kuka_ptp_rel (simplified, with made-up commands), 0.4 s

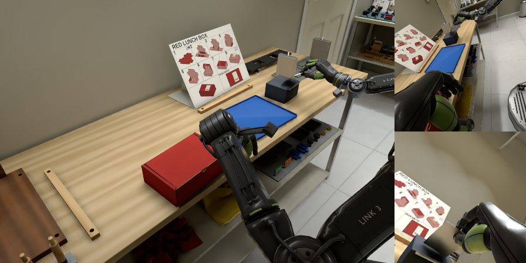R joints 37 65 -64 99 -64 -42 133, 599 -343 945, 89 3 -46, 46 1 89, 0, tips 16 44 123, 21 56 125, 4 56 124, -12 52 121, -27 55 109. L joints 21 65 -8 108 106 -83 -29, 379 289 961, -18 -20 -96, -52 85 -8, 60, tips 15 -9 125, 21 -84 125, 4 -84 125, -12 -85 121, -27 -83 111. Torso joints 402. Base. Camera 32 785 1482, 61 -54 -58, -68 -74 -3

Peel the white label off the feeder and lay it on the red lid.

R: PTP_REL {A1 0.60, A2 9.16, A3 0.93, A4 12.78, A5 5.08, A6 -4.13, A7 -3.65}
R: GRIP(0.5)
L: GRIP(60.1)
